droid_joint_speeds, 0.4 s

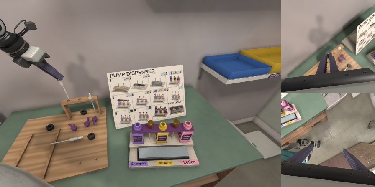R joints 16 116 11 111 -55 105 -155, 297 -412 387, 0 0 -100, 0 -100 0, 128. L joints 100 99 -79 98 89 -83 5, 420 593 294, 47 6 -88, 12 -99 0, 10. Torso joints 393. Base. Head 26 38. Camera 147 38 575, 71 34 -62, 44 -90 0

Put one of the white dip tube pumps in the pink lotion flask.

[0.00, 0.00, 0.00, 0.00, 0.00, 0.00, 0.00, 0.00, -0.10, -0.18, 0.10, 0.60, -0.12, -0.05, 0.78, 0.94, 0.000, 0.000, 0.000, 0.000, 0.00, 0.00]
